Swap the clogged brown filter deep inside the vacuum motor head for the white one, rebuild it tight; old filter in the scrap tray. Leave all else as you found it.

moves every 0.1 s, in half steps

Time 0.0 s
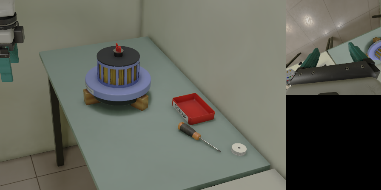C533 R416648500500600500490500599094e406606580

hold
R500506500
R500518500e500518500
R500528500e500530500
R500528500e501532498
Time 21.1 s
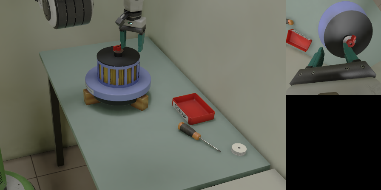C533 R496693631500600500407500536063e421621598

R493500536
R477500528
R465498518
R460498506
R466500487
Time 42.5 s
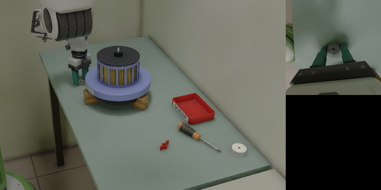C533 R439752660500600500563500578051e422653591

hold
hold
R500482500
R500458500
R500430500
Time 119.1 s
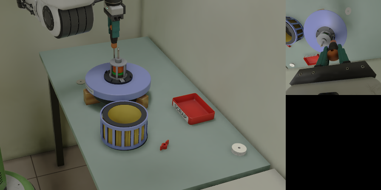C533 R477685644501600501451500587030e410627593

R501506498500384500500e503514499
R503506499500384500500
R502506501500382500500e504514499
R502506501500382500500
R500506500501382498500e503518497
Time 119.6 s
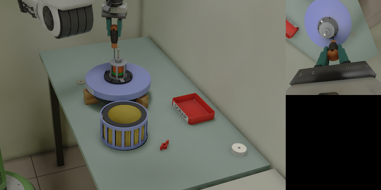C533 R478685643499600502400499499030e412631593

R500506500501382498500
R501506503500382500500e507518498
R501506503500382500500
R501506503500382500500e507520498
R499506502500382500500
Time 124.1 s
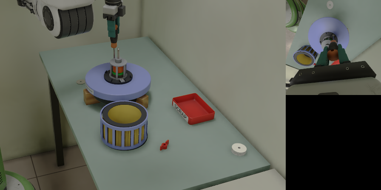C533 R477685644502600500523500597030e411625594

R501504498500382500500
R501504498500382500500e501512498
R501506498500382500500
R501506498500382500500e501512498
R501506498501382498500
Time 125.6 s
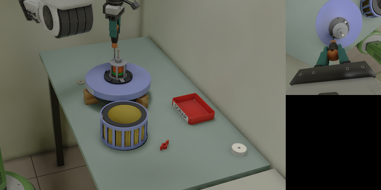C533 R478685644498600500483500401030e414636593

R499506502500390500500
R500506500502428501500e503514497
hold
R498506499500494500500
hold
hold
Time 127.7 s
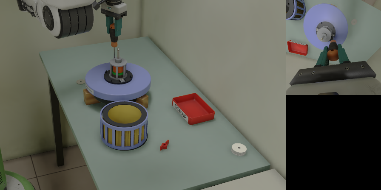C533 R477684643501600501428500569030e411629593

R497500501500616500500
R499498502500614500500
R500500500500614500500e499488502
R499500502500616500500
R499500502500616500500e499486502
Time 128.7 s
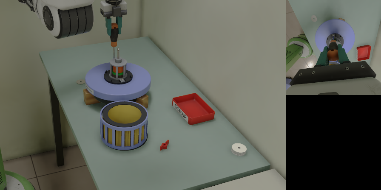C533 R477684644500600499595500530030e411623595

R502512501500518500500
R500510500498456499500
R498504499500410500500e497508497
R499504497500388500500
R499504497500382500500e497510497
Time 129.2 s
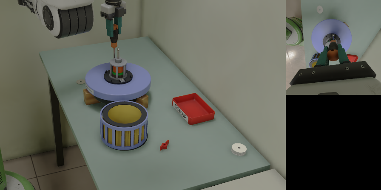C533 R477685644501600499562500579030e411625594

R499504497500382500500
R499504497500382500500e497508497
R499506497500382500500
R501506498500382500500
R501506498500382500500e503514499
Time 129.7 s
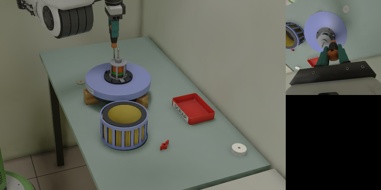C533 R477685643501600501460499592030e410627593

R501506498498382499500
R501506498500382500500
R503506499500382500500e504514499
R502506501500382500500
R502506501501382498500
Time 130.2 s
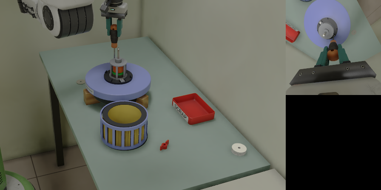C533 R478685643500600502400499509030e412630593

R500506500501382498500e503520497
R500506500501382498500
R501506503500382500500e509520499
R501506503500382500500
R499506502500382500500e509518499
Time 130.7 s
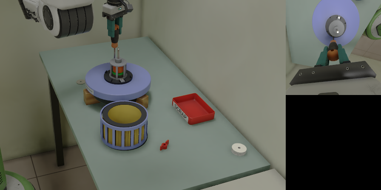C533 R478685644498600501444500417030e414635593

R499506502500382500500
R499506502500382500500e509520499
R499506502502390501500
R500506500502430501500
R500506500500472500500
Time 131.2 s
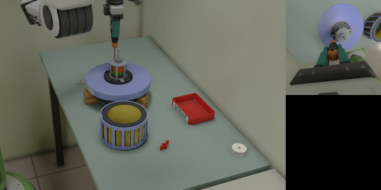C533 R478685644498600500524500403030e416640593

hold
hold
R500498500
R500492500500508500500
R500490500500546500500e493484502
R501494498502590501500e491476503
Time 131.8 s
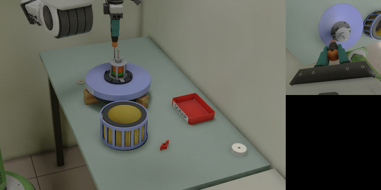C533 R478684644498600500511500401030e416638593

R499498497502610501500
R499500497500614500500
R498500499498614499500e491480501
R498500499500616500500
R498498499500616500500e491478501
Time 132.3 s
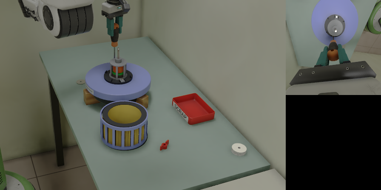C533 R478684644499600502419500441030e413634593

R499500497500616500500
R498498499500614500500
R498500499500614500500e492484500
R498498499500616500500
R497500501500616500500
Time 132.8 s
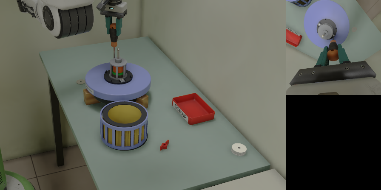C533 R477684643501600502409500543030e411629593

R499500502500616500500e497486501
R499498502500616500500
R500498500500616500500
R500500500500614500500e499488502
R499500502502614501500
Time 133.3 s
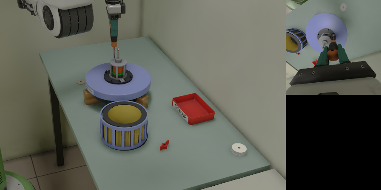C533 R477684644502600500494500600030e411626594

R499500502500616500500e499486502
R499500502500616500500
R499498502500616500500
R502498501500616500500e501486503
R502500501500608500500
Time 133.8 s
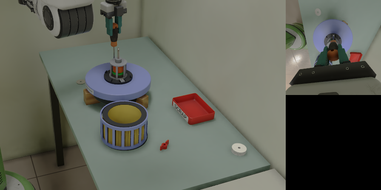C533 R477684644501600499585500553030e411623595

R499506502500568500500
R500512500501516498500
R501510498501456498500
R499504497500410500500e500506500
R498504499500388500500
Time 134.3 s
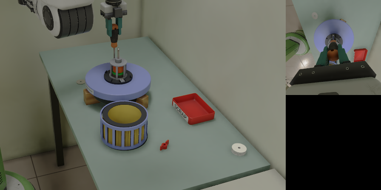C533 R477685644501600499583500556030e411624594

R499504497500384500500
R499504497500382500500e499512497
R499506497500382500500
R499506497498382499500e501512498
R501506498498382499500
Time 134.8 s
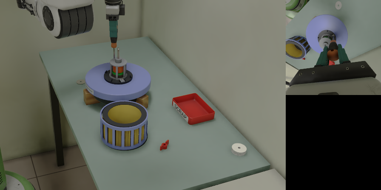C533 R477685644502600501491500600030e410627593

R501506498500382500500
R501506498500384500500e503514499
R501506498500382500500
R503506499500382500500e504514499
R502506501500382500500
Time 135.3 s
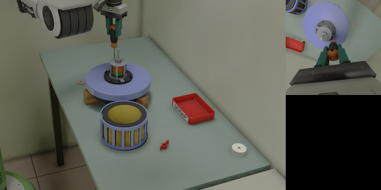C533 R477685643500600502408500540030e411630593

R502506501500382500500
R502506501501382498500e507520498
R500506500501382498500
R499506502500382500500e507518498
R501506503500384500500
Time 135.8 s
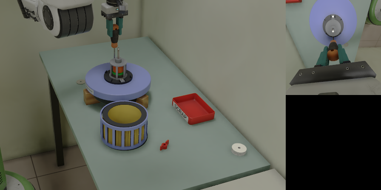C533 R478685643499600502421500439030e413635593

R501506503500384500500e509520499
R500506500500382500500
R499506502500382500500e509524497
R499506502500390500500
R499506502500430500500
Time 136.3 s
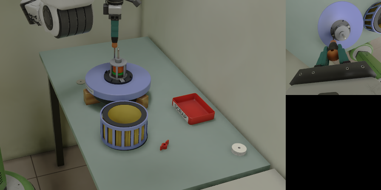C533 R478685644498600500513500401030e416640593

R500506500502472501500
hold
hold
R500498500e497492501
R500488500
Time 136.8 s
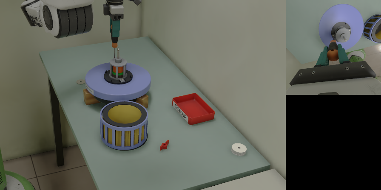C533 R478685644498600500525500403030e416640593

R500472500
R500456500500500500500
R500430500e496450513
R500414500e490416518
R506420495500502500500e493412517
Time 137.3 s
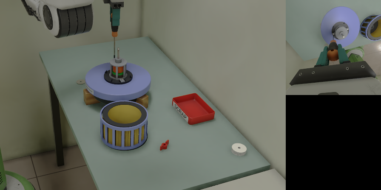C533 R478670644498600500525501403030e415629595

R517440486500504500500e498426512
R543464469498512499500e511450512
R567482452498520499500e527478515
R581498442500522500500e537500516
R582508438500524500500e547506519
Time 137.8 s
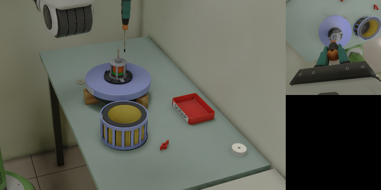C533 R491661634498600500512500401030e419618599

R583514436500524500500e549512517
R584516434500524500500e555516517
R582518433500524500500e558512516
R580524433500526500500e558514514
R578524432498526499500e559514512
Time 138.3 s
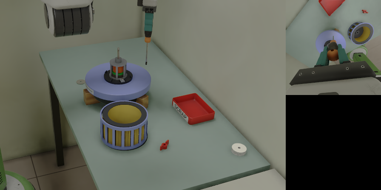C533 R513666617498600501489501401030e434621603

R576526430498524499500e566516510
R573526428501524498500e563516507
R569528425501524498500e568514504
R568530423500524500500
R566530422500524500500
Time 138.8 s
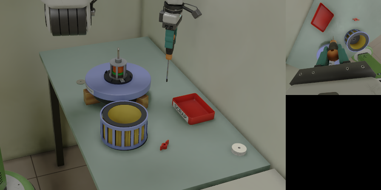C533 R533674597498600501467500406030e453626605

R562532421500524500500
R559532418498524499500
R558534415500524500500e573516489
R553534416500524500500e576510486
R552536416500524500500
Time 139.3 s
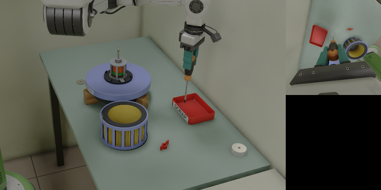C533 R549683575498600501447500415030e473630602

R550536413498524499500
R548538412500522500500
R546540414501522498500
R544544413501522498500
R541544414498522499500
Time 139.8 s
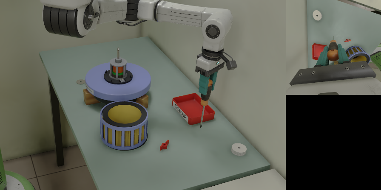C533 R562694551499600502430500429030e493638594

R539548414500522500500
R538552420500522500500
R532558432500518500500
R524558451499512497500
R513546473499506497500
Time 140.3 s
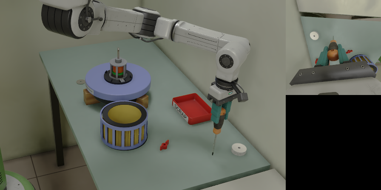C533 R571709532499600502419500442030e507646582

R503530490
hold
R500504500
R500500500
hold
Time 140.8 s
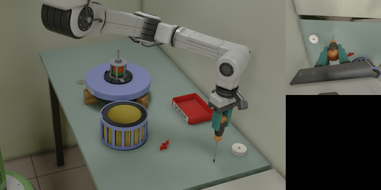C533 R571713531499600501418500443030e507648581

R497498501500502500508
R493500510
R485502521500500500500e483494516
R478506531
R470510541
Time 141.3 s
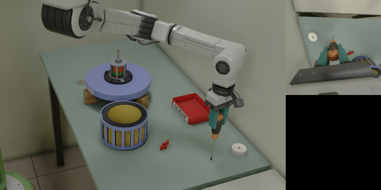C533 R568713534500600501418500443031e503648584

R462520553500500500508
R458532562
R454546565e437512527
R454556565
R456564562
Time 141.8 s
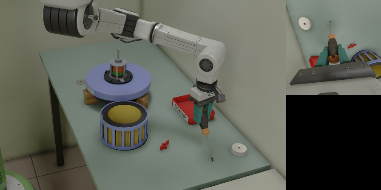C533 R558721550500600501418500443031e487650591

R459566556500500500500
R466572548e453524502
R472574542e465522498
R477572533e475526492
R482568524500500500500e483526488
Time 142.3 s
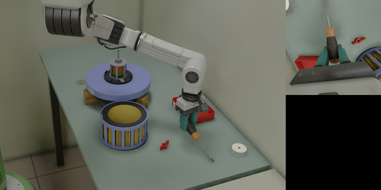C533 R549740563500600500418500443031e475658591

R489556515
R495544509
R496532505
R497522501
R499510502
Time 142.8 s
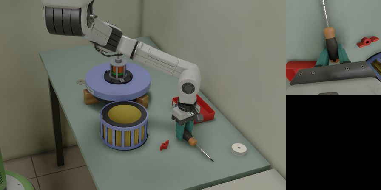C533 R547752565500600500418500443031e474663588

R500504500
hold
hold
R500498500500500500511
hold
hold
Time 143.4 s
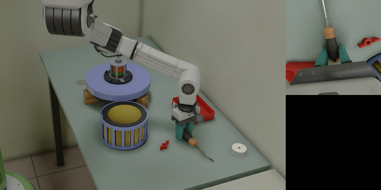C533 R547752565500600500418500443040e474663588

R500500500
hold
hold
hold
R500480500
R499458502
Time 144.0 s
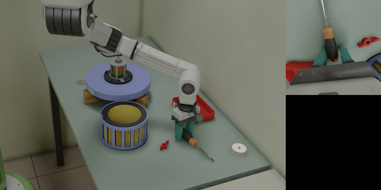C533 R547751565500600500418500443042e474662589

R494434506500502500500e492464525
R488420513500508500500e484452533
R472416529500520500500e468446536
R455420545500532500500e448442538
R445424556500538500500e436438537
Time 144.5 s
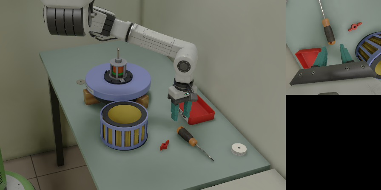C533 R541731571501600500411501455042e466650597

R441430561499540502500e434438530
R439434563499542502500e432440523
R438438564500544500500e425438519
R435442566500544500500e427438513
R435444568499546502500
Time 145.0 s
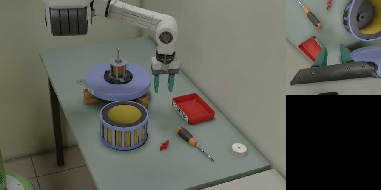C533 R525713588501600500400501493042e446633603

R435446568499546502500
R435446568500546500500
R432448569500548500500
R432452571500548500500e433452487
R432454571500548500500
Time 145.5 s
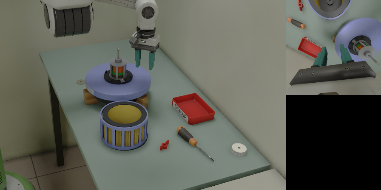C533 R507699607500600500407500536042e427620602

R431456573500550500500
R429462574500550500500
R429468572502550501500e453472481
R430480570502548501500
R438498564499544502500
